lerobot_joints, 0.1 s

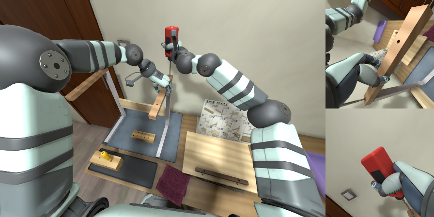R joints 99 17 109 80 32 45 5, 682 52 648, 57 82 -10, 82 -57 4, 6, tips 17 28 100, 18 49 102, 4 43 101, -10 50 101. L joints 146 0 1 80 -56 -41 -60, 532 46 492, 28 -6 -96, 20 98 0, 25, tips 13 -21 104, 20 -59 106, 5 -59 105, -8 -37 47. Torso joints 830. Base. Head 6 48. Camera 133 8 821, 67 6 -74, 10 -100 0
{"right_j1.pos": 98.9, "right_j2.pos": 17.3, "right_j3.pos": 108.6, "right_j4.pos": 80.4, "right_j5.pos": 31.5, "right_j6.pos": 44.9, "right_j7.pos": 4.9, "right_grip.pos": 7, "right_thumb_x.pos": 17.2, "right_thumb_y.pos": 27.6, "right_thumb_z.pos": 100.2, "right_index_x.pos": 17.5, "right_index_y.pos": 49.5, "right_index_z.pos": 101.8, "right_middle_x.pos": 4.0, "right_middle_y.pos": 42.9, "right_middle_z.pos": 101.1, "right_ring_x.pos": -10.3, "right_ring_y.pos": 50.2, "right_ring_z.pos": 100.9, "left_j1.pos": 145.6, "left_j2.pos": 0.0, "left_j3.pos": 0.9, "left_j4.pos": 80.5, "left_j5.pos": -55.7, "left_j6.pos": -40.6, "left_j7.pos": -59.9, "left_grip.pos": 31, "left_thumb_x.pos": 13.3, "left_thumb_y.pos": -21.0, "left_thumb_z.pos": 104.4, "left_index_x.pos": 19.6, "left_index_y.pos": -58.9, "left_index_z.pos": 105.8, "left_middle_x.pos": 5.4, "left_middle_y.pos": -58.8, "left_middle_z.pos": 105.0, "left_ring_x.pos": -8.3, "left_ring_y.pos": -36.7, "left_ring_z.pos": 46.6, "t1.pos": 829.6, "forward.pos": 0.0, "left.pos": 0.0, "turn_left.pos": 0.0, "pan.pos": 5.5, "tilt.pos": 47.8}

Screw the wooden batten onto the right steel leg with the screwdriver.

{"right_j1.pos": 98.5, "right_j2.pos": 17.1, "right_j3.pos": 107.8, "right_j4.pos": 80.6, "right_j5.pos": 30.6, "right_j6.pos": 46.6, "right_j7.pos": 5.1, "right_grip.pos": 0, "right_thumb_x.pos": 20.4, "right_thumb_y.pos": 61.9, "right_thumb_z.pos": 81.0, "right_index_x.pos": 16.4, "right_index_y.pos": 26.9, "right_index_z.pos": 91.0, "right_middle_x.pos": 4.1, "right_middle_y.pos": 39.2, "right_middle_z.pos": 98.8, "right_ring_x.pos": -10.1, "right_ring_y.pos": 47.1, "right_ring_z.pos": 100.0, "left_j1.pos": 145.6, "left_j2.pos": 0.0, "left_j3.pos": 1.0, "left_j4.pos": 80.3, "left_j5.pos": -55.7, "left_j6.pos": -40.7, "left_j7.pos": -59.8, "left_grip.pos": 13, "left_thumb_x.pos": 14.3, "left_thumb_y.pos": -32.5, "left_thumb_z.pos": 101.4, "left_index_x.pos": 19.2, "left_index_y.pos": -52.3, "left_index_z.pos": 104.6, "left_middle_x.pos": 5.3, "left_middle_y.pos": -52.7, "left_middle_z.pos": 103.0, "left_ring_x.pos": -8.3, "left_ring_y.pos": -36.2, "left_ring_z.pos": 47.0, "t1.pos": 829.4, "forward.pos": 0.0, "left.pos": -0.2, "turn_left.pos": 0.0, "pan.pos": 5.5, "tilt.pos": 47.8}
